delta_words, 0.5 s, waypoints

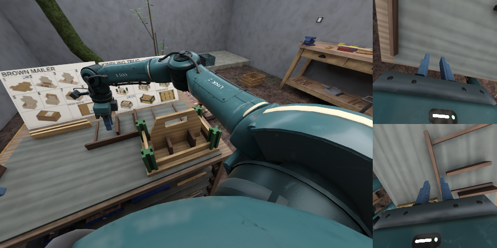R -330 367 387, -16 98 -10, -34 4 94, 26. L -528 366 115, -6 99 15, 92 0 39, 26. Base. Head -43 43. Camera 490, 0 68 73, 100 0 0

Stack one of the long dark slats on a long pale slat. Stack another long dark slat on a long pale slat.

R left 6 down 11 tipaway 1 ccw 3 tipleft 1 L left 105 down 10 near 45 tipaway 2 tipleft 1 B500500500
